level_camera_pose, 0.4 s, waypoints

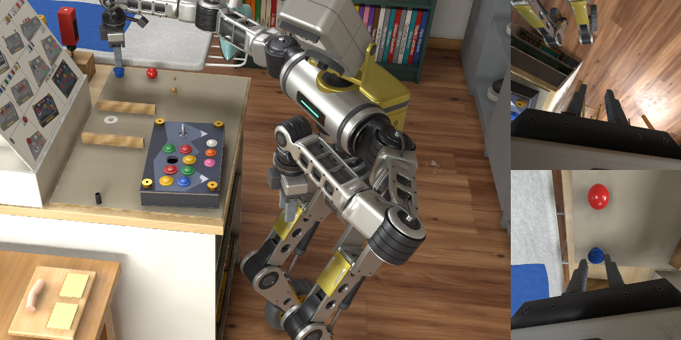R -374 1145 1841, 0 100 0, 20 0 -98, 30. L 108 1055 1107, 0 100 0, 22 0 -97, 34. Base. Camera 2071, 2 65 76, 100 -4 0
R406786710500600500520500402030 L527764527500600500522500403034 B500500500

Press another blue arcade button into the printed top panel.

R406791710500600500509500400030 L527764527500600500523500403034
